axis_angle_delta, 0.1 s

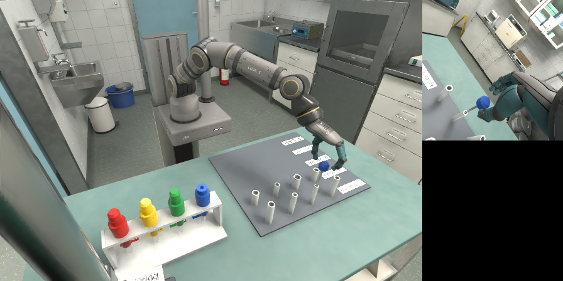R 666 210 186, 11 3 -99, 97 23 12, 44, tips 12 11 105, 17 67 106, 3 67 106. Base. Camera 978 -251 595, -76 31 -58, 40 92 -3

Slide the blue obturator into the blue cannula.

position: 0.0 0.0 -1.7; gripper: 2.1; thumb: 0.0 1.2 0.0; index: 0.0 -1.2 0.0; middle: 0.0 -1.3 0.0
base: 0.0 0.0 0.0
